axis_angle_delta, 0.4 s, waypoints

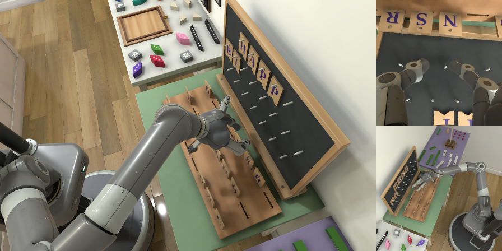R 736 134 170, 67 25 -69, -36 93 0, 38, tips 0 -31 176, 30 125 157, 0 29 178, -30 125 157. Base. Camera 630 -249 851, -7 53 -85, 100 0 -8

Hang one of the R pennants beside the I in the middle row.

position: 2.4 -11.3 -4.6; rotation: -0.35 0.94 0.07 4.8; gripper: 3.8; thumb: 0.0 0.0 0.0; middle: 0.0 0.0 0.0; ring: 0.0 0.0 0.0
base: 0.0 0.0 0.0
